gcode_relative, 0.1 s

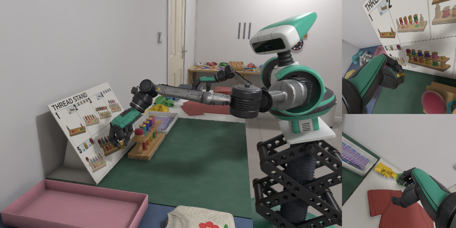R 523 -296 128, 40 -3 -92, 91 -8 40, 47, tips 14 16 124, 21 78 125, 4 78 125, -13 78 122, -28 80 110. L 702 468 102, 0 0 -100, -76 -65 0, 9, tips 15 -35 124, 24 -57 125, 7 -60 125, -10 -43 56, -22 -42 50. Base. Camera 331 1307 496, 21 -93 -30, -97 -22 1

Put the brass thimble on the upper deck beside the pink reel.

T2 G91 G1 X-3.3 Y-6.8 Z9.8 A0.2 B-0.2 C-2.3 S0.0
